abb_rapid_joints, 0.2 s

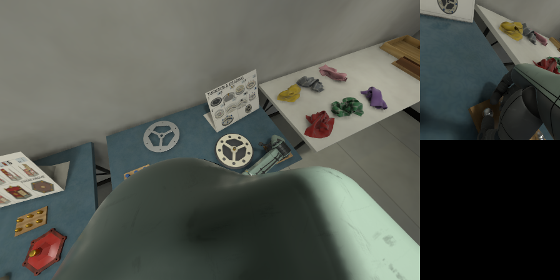R joints 79 17 74 15 -56 -25, 253 -583 794, 0 0 -100, 51 -86 1, 13, tips 22 34 129, 24 79 130, 8 53 89, -13 49 80. Torso joints 717. Base. Camera 87 -30 1678, 41 -22 -89, -47 -88 0
MoveAbsJ [79.3,16.7,74.5,14.6,-56.4,-24.5], vmax, fine, tool0;
g_MoveTo 13.3;
Set_thumb [22.3,33.8,128.8];
Set_index [23.6,79.4,130.5];
Set_middle [8.1,52.8,89.5];
Set_ring [-13.1,48.8,79.9];
Set_torso [717.3];
Set_base [0.0,0.0,0.0];

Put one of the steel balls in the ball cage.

MoveAbsJ [79.3,16.7,73.5,14.8,-55.4,-24.8], vmax, fine, tool0;
g_MoveTo 13.1;
Set_thumb [22.3,33.7,129.1];
Set_index [23.5,79.5,130.6];
Set_middle [8.3,52.9,89.4];
Set_ring [-12.9,48.8,79.4];
Set_base [0.2,0.0,0.0];
